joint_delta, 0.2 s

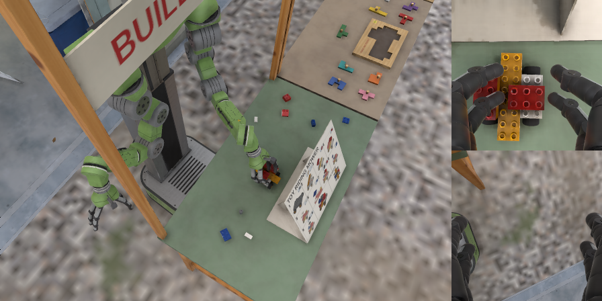R joints 83 -25 36 125 117 164 130, 158 -502 144, 20 -28 -94, -20 -95 24, 126, tips 18 -74 147, 18 74 147, -18 74 147, -18 -74 147. L joints -28 -25 70 61 13 -95 149, 540 30 78, 50 3 -86, 6 -100 0, 51, tips 18 34 147, 18 -34 147, -18 -34 146, -18 34 146. Torso joints 667. Base. Camera 759 -557 1387, -29 39 -87, 80 60 0

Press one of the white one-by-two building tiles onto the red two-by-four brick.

R500500499500500500500500 L500498505502503494501501t500500500i500500500m500500500r500500500 B500500500
